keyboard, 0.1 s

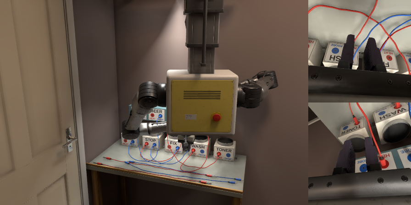R 347 551 1588, 6 99 8, -84 1 54, 21. L 193 703 1552, 7 98 20, -94 0 33, 21. Base. Camera 838, 0 26 97, 100 1 0

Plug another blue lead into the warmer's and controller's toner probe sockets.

R> d7 f13 s11 e5 L> a17 r4 s4 q4
